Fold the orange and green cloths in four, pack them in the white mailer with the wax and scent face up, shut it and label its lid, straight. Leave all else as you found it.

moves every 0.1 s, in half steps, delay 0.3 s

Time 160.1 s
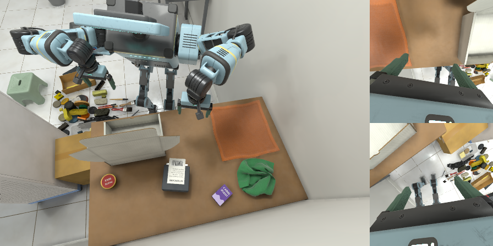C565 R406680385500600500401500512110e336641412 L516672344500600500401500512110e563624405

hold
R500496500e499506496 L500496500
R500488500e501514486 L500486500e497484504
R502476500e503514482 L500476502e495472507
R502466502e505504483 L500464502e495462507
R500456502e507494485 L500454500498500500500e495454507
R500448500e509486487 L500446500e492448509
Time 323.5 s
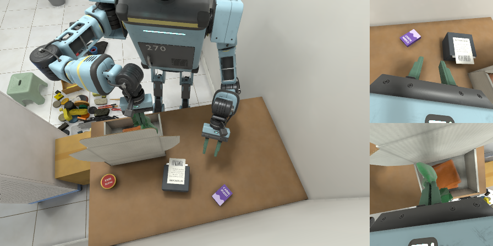C565 R463664328505596472402500481003e388622366 L535689302484570430403500523040e571699396

R502500500
hold
hold
hold
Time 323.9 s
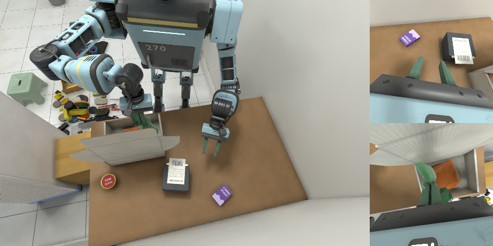C565 R463664328505596472402500481003e388622366 L535689302483570430403500523040e571699396

hold
hold
R504510501486500497500
R508520500473500495500
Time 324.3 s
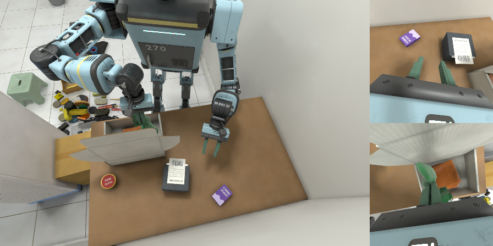C565 R463664328505596472402500481003e388622366 L535689302483570430403500523040e571699396

R508526502467498494500
R508524502469498494500
R510522502469498494500
R510520502471498494500
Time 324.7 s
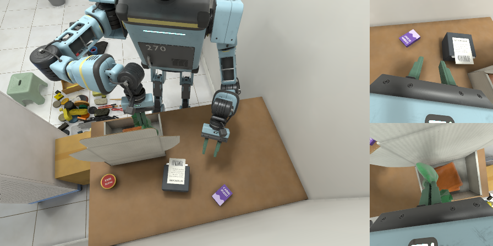C565 R465667328507591459402500481003e385625367 L535689302483570430403500523040e571699396

R506514503480500496500
hold
hold
hold
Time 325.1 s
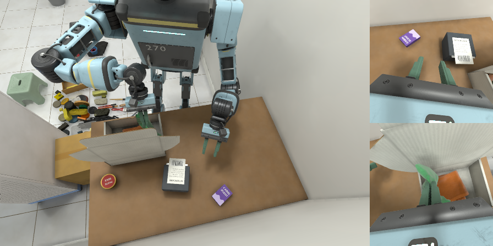C565 R466672329512579440402500480003e383630368 L535689302483570430403500523040e571699396

hold
hold
hold
hold
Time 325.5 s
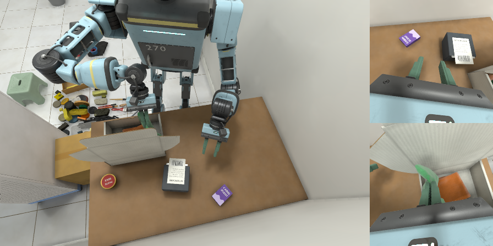C565 R466672329512579440402500480003e383630368 L535689302483570430403500523040e571699396

hold
hold
R498522502498500500500
R491546502
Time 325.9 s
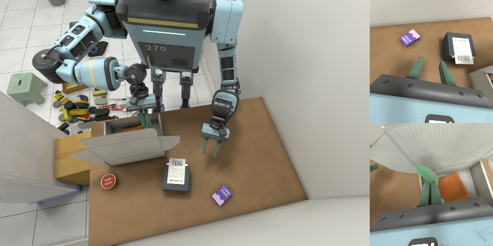C565 R466672329512579440402500480003e383630368 L535689302483570430403500523040e571699396

R482556500e481528513
R474556497e477524516
R468556496502498498500e469524523
R462556495504498499500e464524526
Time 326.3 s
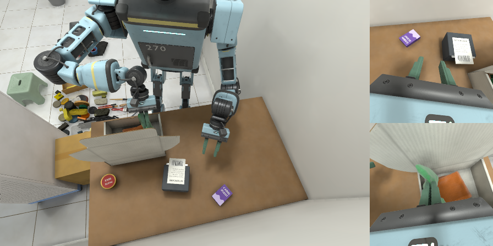C565 R465678329512578439402500480003e381635369 L535689302483570430403500523040e571699396

R457556492505498497500e459522533
R453558491507496495500e458522537
R449558490509496496500e458516539
R449556490509496496500e463512535
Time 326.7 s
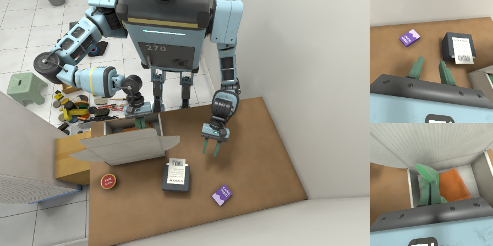C565 R457691328514580441402502479003e374640375 L535689302483570430403500523040e571699396

R449548488507496495500
R447546490509496498500
R445542489509498498500
R447538490509498498527
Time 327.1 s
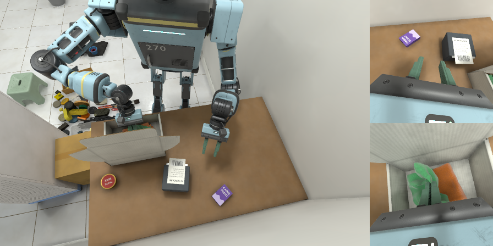C565 R448702325518582446403506476003e366643383 L535689302483570430403500523040e571698396

R465522493
R482504497502500500500
R492496498
R488494498
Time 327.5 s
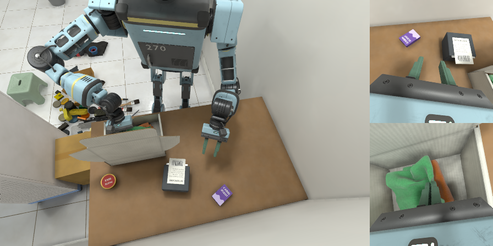C565 R436711323521585451404509475013e361643388 L535689302483570430403500523040e571698396

R471488494
R455478491
R463452493e478464518
R485424495502500500530
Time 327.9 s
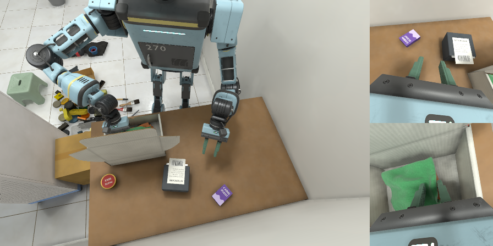C565 R432709322521585452404509475030e359642390 L535689302483570430403500523040e571698396

R512406502506500503500
R535406509511500506500
R566422517522498512500
R591442524531496516500e578450413
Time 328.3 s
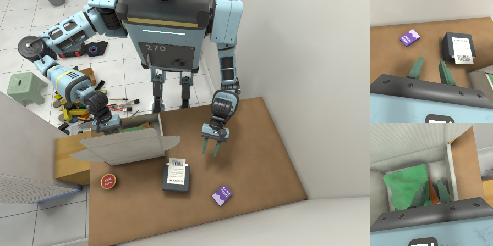C565 R427697321520586452404509475040e356634392 L535689302483570430403500523040e571698396

R606454529539494520500e604450404
R604460530539494522500e613458414
R565474521524496515500e577474450
R523492509
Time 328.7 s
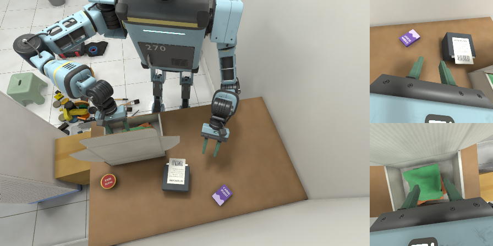C565 R446681327511596473404503473060e371624376 L535690302484570430403501523040e570699396

hold
hold
hold
hold
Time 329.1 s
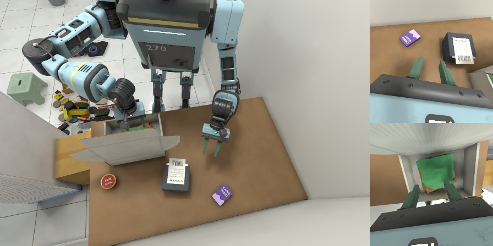C565 R454678329505598483404500471060e381620369 L535689302483570430403500523040e571698396

R502502500
hold
hold
hold
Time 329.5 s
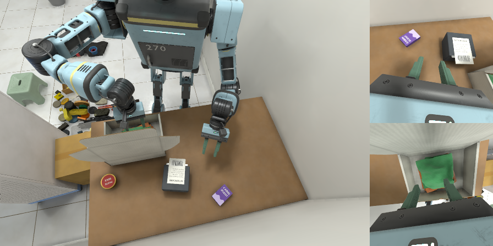C565 R454678329505598483404500471060e381621369 L535689302483570430403500523040e571698396

R455498520500504500500 L524518460505520497540
R408496541500506500500 L548538422509540494540
R389494548498508498500 L560542410511546494540
R391496548498508500500e408498584 L558540413511544496529
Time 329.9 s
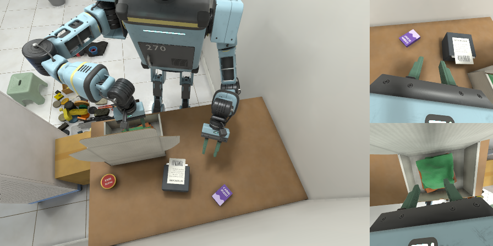C565 R448678332504598483404500473060e378621371 L538692297478572434406502533049e573697394

R404496544500506500500e425496579 L552534421509540496500
R417496539500504500500 L548530430509536496500
R426496534500504500500 L543530437507532495500
R431496531500506500500 L531532447505526497500
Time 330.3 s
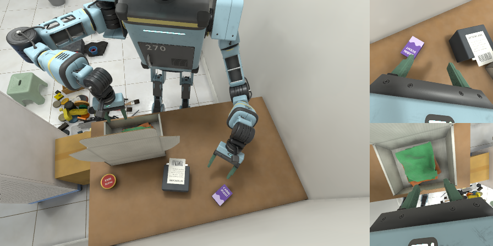C565 R426677342504598482402500478060e359621389 L549700279462577449421501561085e580685381

R433498532 L519540455505518497500
R433498532500504500500 L512542460505516497500
R422496534500506500500 L508530469502512498500
R406496543500506500500 L505514487
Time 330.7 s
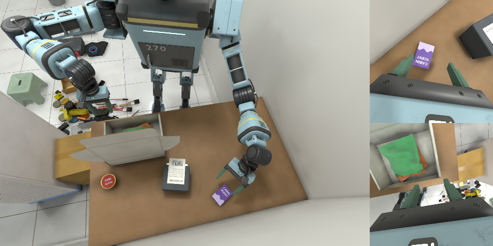C565 R411676349504598481402500481060e349622404 L555708268456580460433500574085e577673368

R392496550500508500500
R390494552500508500500
R390494552500508502500
R390496550500508502500
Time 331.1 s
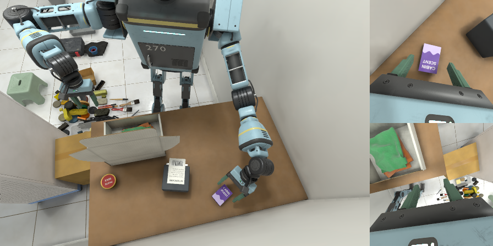C565 R393675357503598480401501485060e341624426 L556711265455581462436500577085e574667363

R413498540500506500500
R457498520
hold
hold
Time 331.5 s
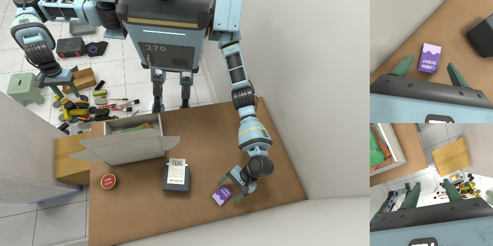C565 R371674367502598479400500491060e340626449 L556711265455581462435500576085e574667363

hold
L493518495
L486536487500502500500
L483544482
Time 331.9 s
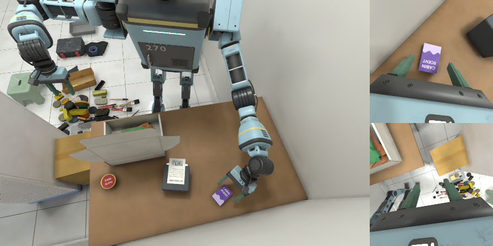C565 R370674368502598480400500491060e340626450 L556711265455581462435500576085e574667363

L485540481500502500497
L488528488
L489510494500500498497e471444472
Le485468485
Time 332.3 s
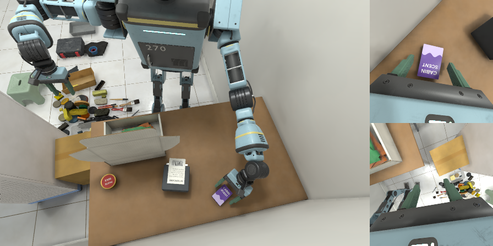C565 R370674368502598480400500491060e340626450 L553720262454581463436499577082e567659357

L498500500500500498497
R500500500
L500498498500500500497
L500500500
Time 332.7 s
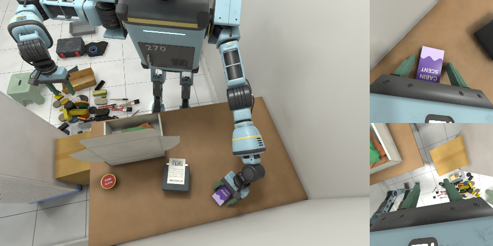C565 R370674368502598480400500491060e340626450 L551721261455581463436500577076e562651353

L502502500500500500497
hold
L500500500500500500497
hold
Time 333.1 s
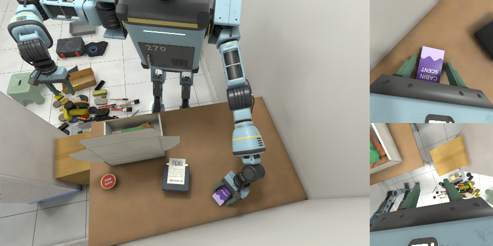C565 R370674368502598480400500491060e340626450 L551721261455581463436500577070e563652353

L500500500500500500497
hold
L500500500500500500497
hold
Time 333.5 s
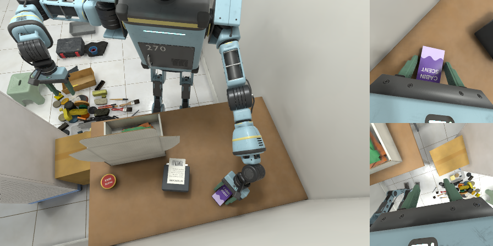C565 R370674368502598480400500491060e340626450 L551721261455581463436500577064e563652353

L500500500500500500497
hold
L500500500500500500497
hold
